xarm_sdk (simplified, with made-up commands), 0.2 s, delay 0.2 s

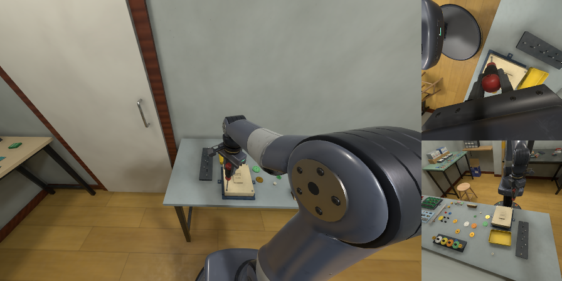R 410 80 1022, 1 0 -100, 77 64 0, 31. Base. Camera 25 155 1505, 77 1 -64, 2 -100 0
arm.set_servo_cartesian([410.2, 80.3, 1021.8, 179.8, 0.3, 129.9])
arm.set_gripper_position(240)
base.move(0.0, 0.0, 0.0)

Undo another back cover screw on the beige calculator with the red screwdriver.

arm.set_servo_cartesian([409.4, 80.9, 1017.7, 180.1, 0.5, 177.1])
arm.set_gripper_position(168)
